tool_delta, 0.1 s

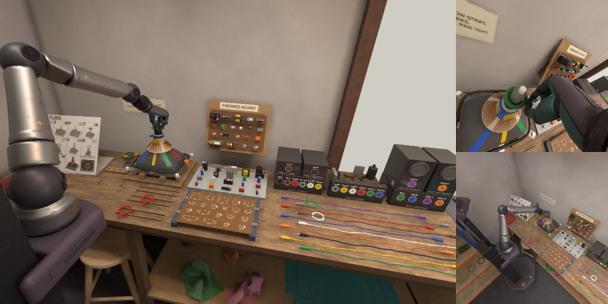R -312 443 1080, -1 99 14, 75 -9 66, 3, tips 17 33 124, 16 57 125, 7 45 62, -10 43 56, -22 42 51. Base. Camera 708, 1 46 89, 100 -3 0

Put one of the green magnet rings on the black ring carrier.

R499498503501505501497t499513497i502488496m500500501r500500500l501499500 B500500500
